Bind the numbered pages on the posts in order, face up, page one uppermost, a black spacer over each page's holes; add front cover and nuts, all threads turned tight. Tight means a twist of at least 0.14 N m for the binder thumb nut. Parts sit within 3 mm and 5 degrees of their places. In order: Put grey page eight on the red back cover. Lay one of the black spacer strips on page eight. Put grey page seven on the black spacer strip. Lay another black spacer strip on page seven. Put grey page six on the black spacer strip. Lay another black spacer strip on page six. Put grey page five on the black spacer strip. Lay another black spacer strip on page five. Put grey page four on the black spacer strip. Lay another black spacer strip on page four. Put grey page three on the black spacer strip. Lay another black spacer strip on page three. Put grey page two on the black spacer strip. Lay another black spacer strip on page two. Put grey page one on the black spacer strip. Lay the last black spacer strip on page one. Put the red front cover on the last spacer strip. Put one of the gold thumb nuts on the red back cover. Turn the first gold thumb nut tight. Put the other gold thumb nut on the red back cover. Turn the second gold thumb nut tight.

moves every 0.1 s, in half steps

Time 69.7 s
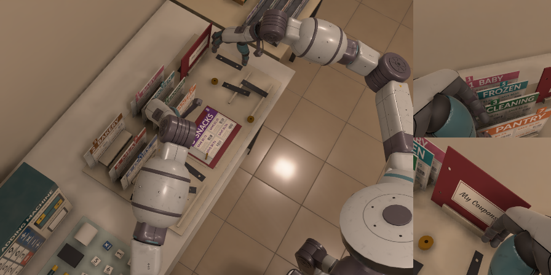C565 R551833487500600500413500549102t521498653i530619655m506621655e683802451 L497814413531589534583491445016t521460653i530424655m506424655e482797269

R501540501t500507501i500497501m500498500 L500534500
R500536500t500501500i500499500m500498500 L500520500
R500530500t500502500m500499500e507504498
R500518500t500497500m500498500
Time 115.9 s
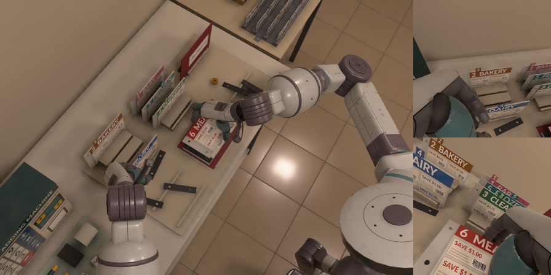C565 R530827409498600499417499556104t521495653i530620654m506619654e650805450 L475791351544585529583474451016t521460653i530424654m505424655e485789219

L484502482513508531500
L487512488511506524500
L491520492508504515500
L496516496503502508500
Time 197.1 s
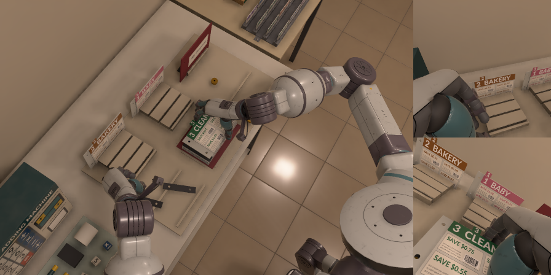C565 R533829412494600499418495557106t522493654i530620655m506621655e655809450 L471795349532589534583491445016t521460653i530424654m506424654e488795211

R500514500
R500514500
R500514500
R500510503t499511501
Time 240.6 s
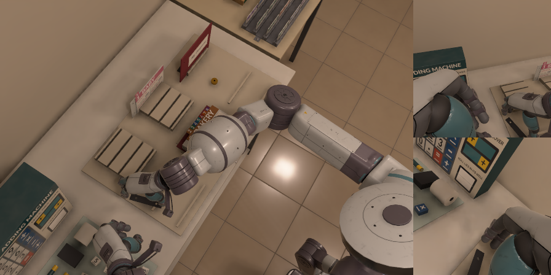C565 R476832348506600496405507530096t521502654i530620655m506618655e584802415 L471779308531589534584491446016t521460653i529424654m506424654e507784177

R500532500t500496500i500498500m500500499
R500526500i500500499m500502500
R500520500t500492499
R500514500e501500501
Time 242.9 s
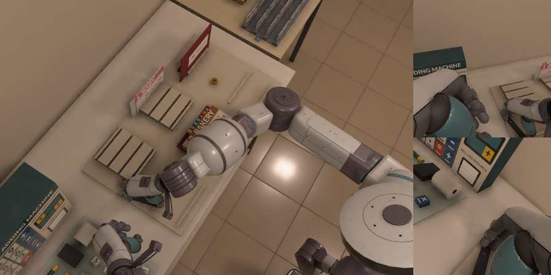C565 R476838348506600496405507530082t522509654i530608655m505614655e585805415 L471779308531589534584491446016t521460653i529424654m506424654e507784177

R506462505t500508500
R527456524501506501500
R549462550501510501500e542482543
R567470569501512501500e559486557
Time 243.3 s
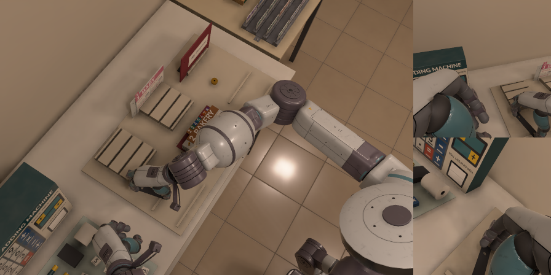C565 R482830353505600497406506533082t522509654i530608655m505614655e589802420 L471779307532589534584491446016t521460653i529424654m506424654e507784177

R576478577501514501500e570492560
R578484578503514503500e574496559
R576484577503514503500e576496556
R576482577503514500500e578494551
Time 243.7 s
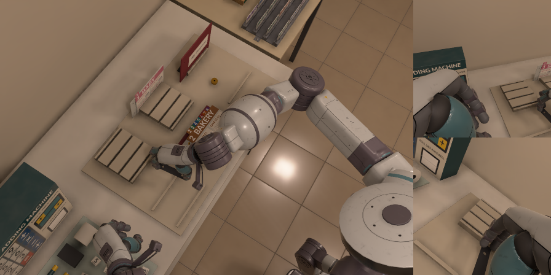C565 R500825372501600498410502544082t522509654i530608655m505614655e605801433 L471779308531589534584491446016t521460653i529424654m506424654e507785177

R576482577503516500500e579492547
R575484576501516501500e580494543
R570486572501514501500e578496539
R554498557503510500500e564500528
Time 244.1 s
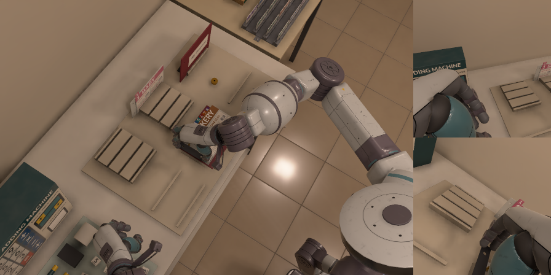C565 R514822385500600499415500553082t522509654i530608655m505614655e622800442 L471779308531589534584491446016t521460653i529424654m506424654e507784177

R534510537501506499500
R515510516
hold
hold
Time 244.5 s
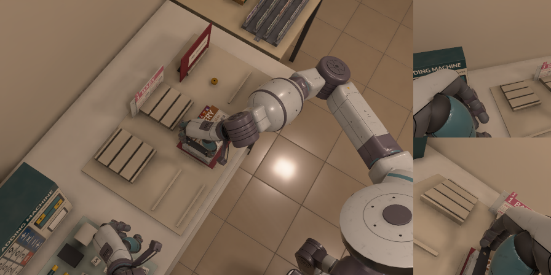C565 R519824390500600500416500555082t522509654i530608655m505614655e628801444 L471779308531589534584491446016t521460653i529424654m506424654e507784177

hold
R503502500499500501500
R503504500497498503500
R501506501497498503500
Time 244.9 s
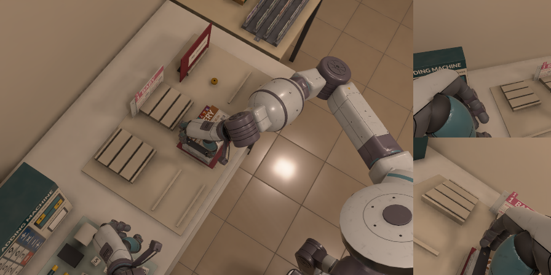C565 R519824390499600499416500554082t522509654i530608655m505614655e629802445 L471779308531589534584491446016t521460653i529424654m506424654e507784177

R501504501497498503500
hold
hold
hold
R501502501499500501500
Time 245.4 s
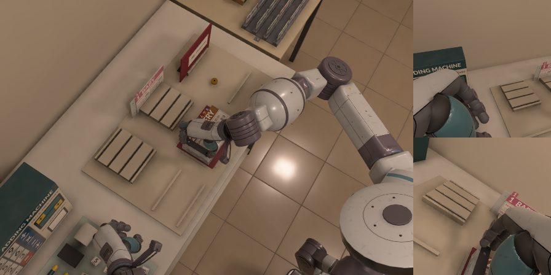C565 R519825390498600498416499554082t522509654i530608655m505614655e631803445 L471779308531589534584491446016t521460653i529424654m506424654e507784177

R503504503
R501508501
R501510499
R501514499
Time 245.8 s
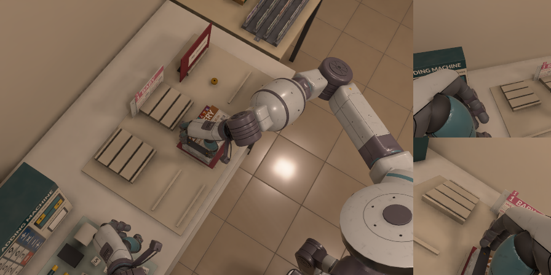C565 R519826390497600497416499554082t522509654i530608655m505614655e632804445 L471779308531589534584491446016t521460653i529424654m506424654e507784177

R500514500
R500514500
R500510500
R500506500
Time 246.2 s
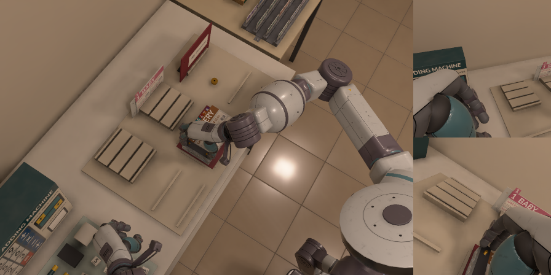C565 R519828390497600497416499554082t522509654i530608655m505614655e632805445 L471779308531589534584491446016t521460653i529424654m506424654e507784177

hold
hold
hold
R499502501
hold
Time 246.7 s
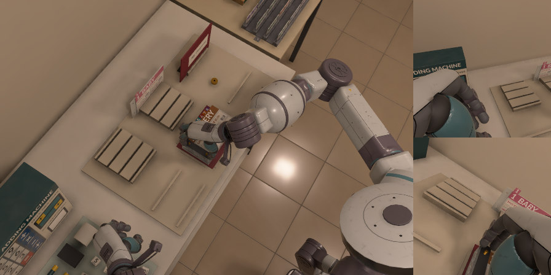C565 R519829390497600497416499554082t522509654i530608655m505614655e632806445 L471779308531589534584491446016t521460653i529424654m506424654e507784177

R497502500
R499502499
hold
hold
R500500500
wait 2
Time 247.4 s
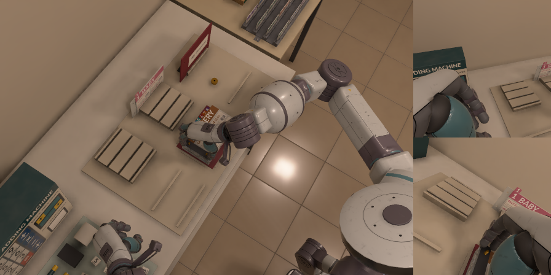C565 R519829390497600497416499554082t522509654i530608655m505614655e632806445 L471779308531589534584491446016t521460653i529424654m506424654e507784177

R500506500
R500512500
R500510500
R500504500
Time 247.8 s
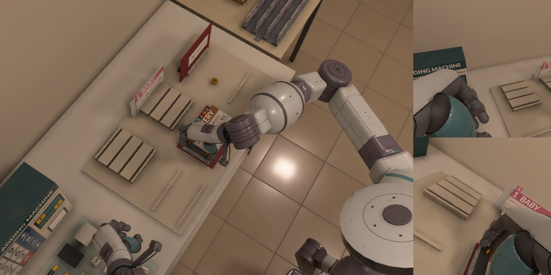C565 R519831390497600497416499554082t522509654i530608655m505614655e632807445 L471779308531589534584491446016t521460653i529424654m506424654e507784177

hold
hold
Rt500505500i500502500m501495500 L499506528
R500498500t500494501i500510501m501504501 L497512557
Rt500483500i500518499m501513500 L497518587
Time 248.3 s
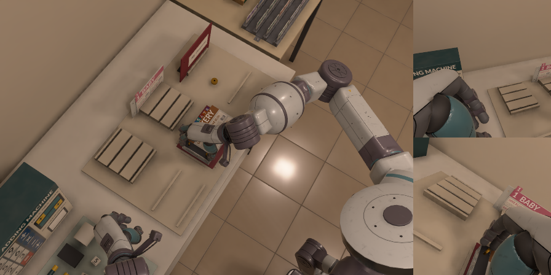C565 R519830390497600497416499554084t521509654i530612656m506614655e632807445 L471780313532589534583491446016t521460653i529424654m506424654e504785182

Rt500479498i500517497m500516499 L495520601
R500498500t500484497 L495520606
R501492501i500505499 L497520605
R504468504500498500500m500501500e502478504 L498520606e458506588
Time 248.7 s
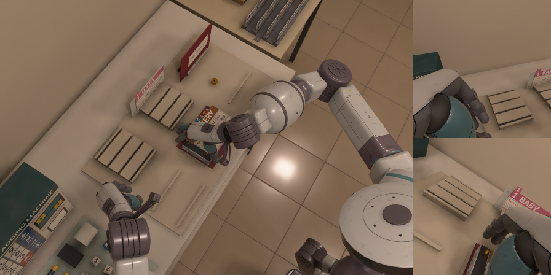C565 R519829390497600497415499553119t521486652i530630653m506630654e632806445 L470785338532589533583490446016t521460653i529424654m506424654e493788200

R512444511e508464510 L498520606e463504588
R534434531500496500500e536462517 L497518605e466504591
R558438552501492499500e568468524 L497520605e471508592
R570438566501492499500e588470525 L497520608e475506593
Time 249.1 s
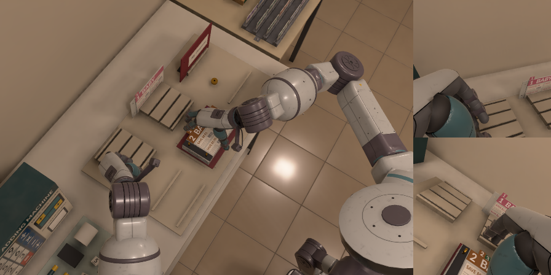C565 R528816398498600498413499550119t521486652i530630653m506630654e640799448 L470790361532589533583490446016t521460653i529424654m506424654e485789220

R573442569501492499500e592474521 L498520609e478506593
R573442566501490499500e594474518 L497520608
R573444566500490497500 L497522605
R570444566500492497500 L494520605
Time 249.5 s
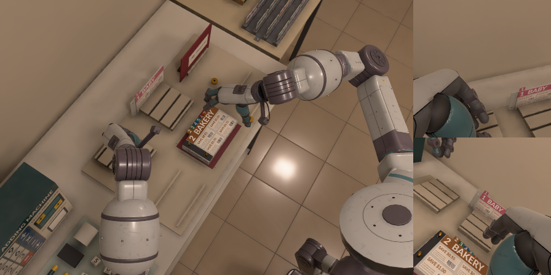C565 R544804412499600499410499544119t521486652i530630653m506630654e660794452 L469794384532589533583490445016t521460653i529424654m506424654e481790242

R567446563501492499500 L495520606
R556456551501492499500 L495520606e500502592
R542468538501494499500 L495520606e503494595
R521482522 L494518605
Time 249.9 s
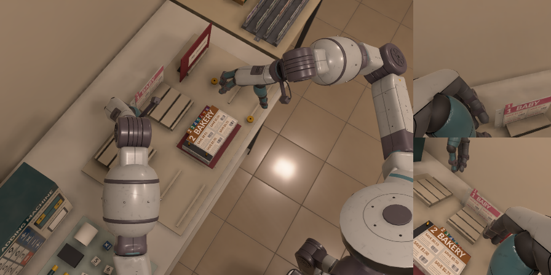C565 R555795422499600500408499539119t521486652i530630653m506630654e674791453 L469798407532589533583490445016t521460653i529424654m506424654e481790263

L494522605
L494520605
L495522598
L498526571
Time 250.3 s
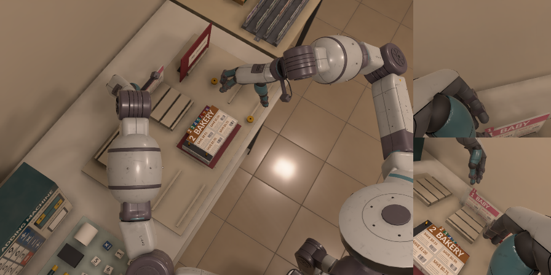C565 R555795423500600500408500539119t521486652i530630653m506630654e674790453 L468803428533589533583490445016t521460653i529424654m506424654e485790284

R501500499 L498528541
L497518516e503502508
L497506503
L499498499501500501500
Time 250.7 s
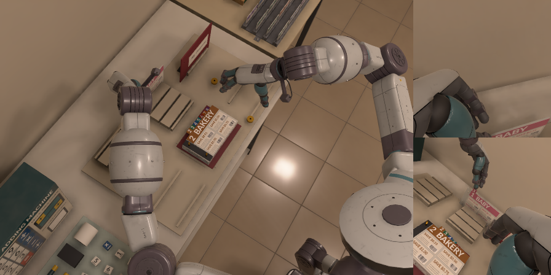C565 R555795422500600500408500539119t521486652i530630653m506630654e675790453 L468806432532589534583491446016t521460653i529424654m506424654e486791288

hold
L500504500
L500516497
L500530494
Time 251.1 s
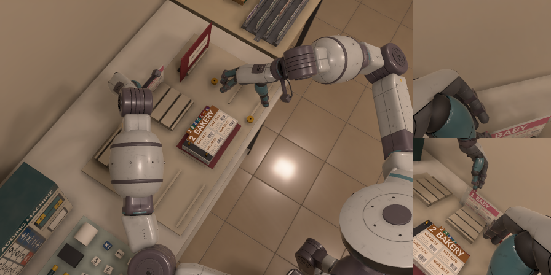C565 R555795423500600500408500539119t521486652i530630653m506630654e675790453 L468808431532589534583491446016t521460653i529424654m506424654e486792288

L500540494
L500542497
L500542500
L501536501
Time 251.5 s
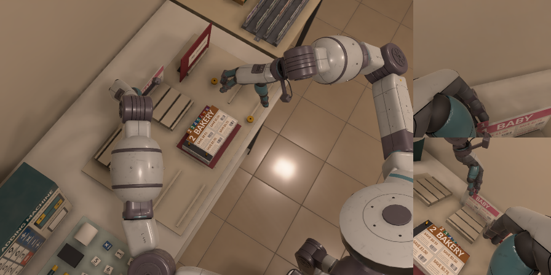C565 R555795423500600500408500539119t521486652i530630653m506630654e675790453 L468817431532589534583491446016t521460653i529424654m506424654e486797286

L500520500
L500508500
hold
hold
R485496487502498504500 Lt500498500i500501500m500501500
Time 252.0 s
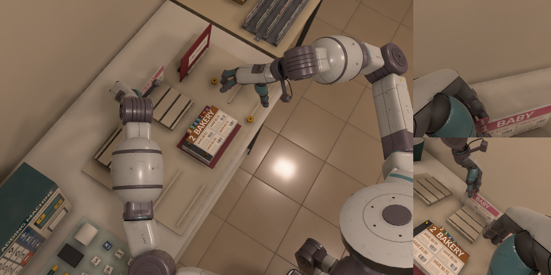C565 R555795423500600500408500539119t521486652i530630653m506630654e675790453 L468819431532589534583491446016t521460653i529424654m506424654e486799286

R469490469505496513500e480500501 Lt500495500i500504500m500505500
R452486451507494519500e467500500
R445482442507492522500e457504499 Lt500496500i500504500m500505500
R440482438508490524500e450508498 Lt500496500i500504500m500505500
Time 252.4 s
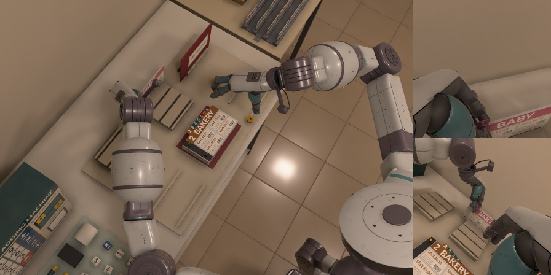C565 R545792414488599504407487535119t521486652i530630653m506630654e668791453 L468819431532589534583491446007t522455653i529428654m506429654e486799286

R439480439510490525500e450508498 Lt500496500i500504500m500505500
R440482441507490525500e452510497 Lt500501500i500504500m501500500
R445484445505492524500 L500496500i500505500m500499499
R457488455507494519500 L500482500t500498499i500501500m500502499e499482499
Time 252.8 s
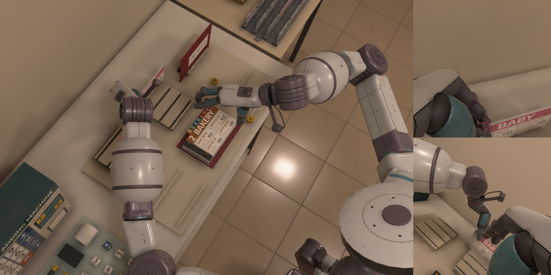C565 R532787401470595508409469528119t521486652i530630653m506630654e657792452 L468819431532589534583491446004t522456654i529432655m506430655e486798286

R469492469506494514500 L503464497t500492498i500501499m500504499
R485494484 L509444481497498492500t501488497i500503498m500505499
L518438465492496482500t501486496i500506497
R500500500499500501500 L523454451489494474500m500505498
